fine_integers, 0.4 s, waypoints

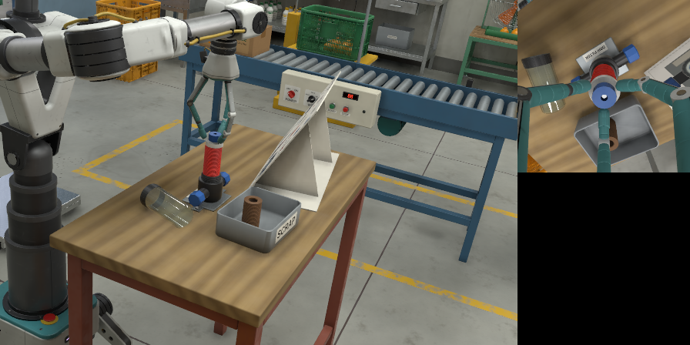R 483 106 178, 0 0 -100, 86 51 0, 37, tips 0 -25 200, 21 12 200, -21 13 199. Camera 1107 -1084 704, -35 84 -41, 89 43 12
48288,10580,17788,-15572,-27237,-5,3654,0,-2497,19957,2124,1194,19955,-2118,1266,19945

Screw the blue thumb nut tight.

48347,10579,17808,-15899,-27051,-12,2803,0,-1997,19957,1624,994,19955,-1718,966,19945
